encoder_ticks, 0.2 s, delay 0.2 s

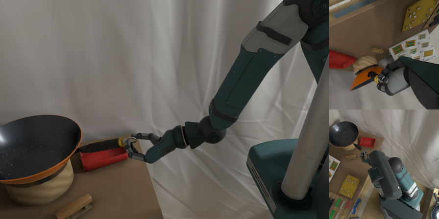R joints -83 23 136 -50 -116, 165 544 1002, 64 77 -1, -65 54 -53, 8, tips 15 35 123, 24 59 125, 6 59 124. Torso joints 611. Base. Camera -425 505 1468, 85 -8 -52, -9 -100 1
1105,2313,3591,1482,723,8,15,35,123,24,59,125,6,59,124,611,0,0,2048

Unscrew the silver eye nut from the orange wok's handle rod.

1130,2337,3601,1483,139,7,15,36,123,23,57,124,6,59,124,611,0,0,2048
